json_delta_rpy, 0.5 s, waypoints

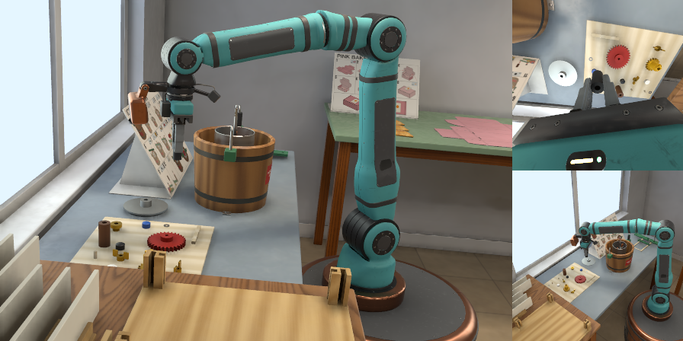R 584 337 240, 1 0 -100, -48 88 0, 20. Base. Camera 168 1664 645, 15 -94 -31, -98 -18 8

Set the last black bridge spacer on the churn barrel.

{"arm": {"position": {"x": -86.8, "y": -148.2, "z": 81.3}, "rotation": {"roll": -0.5, "pitch": 0.2, "yaw": -6.7}, "grip": 0.00}}
